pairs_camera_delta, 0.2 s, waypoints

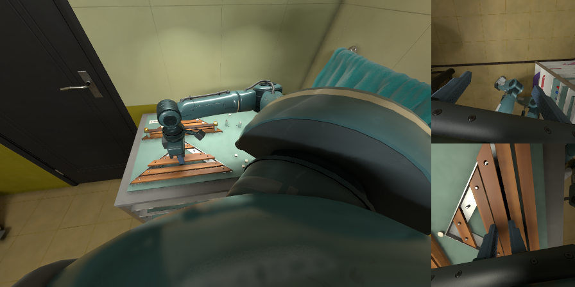R -131 55 556, 0 67 74, 14 74 -66, 20. L -486 359 34, -1 66 75, 13 -74 66, 110. Base. Head -51 48. Camera 502, 0 -67 -75

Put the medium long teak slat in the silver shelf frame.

R: position x=+0 y=+5 z=+6 grip=-20 | base forward=+0 left=+0 turn_left=+0.0
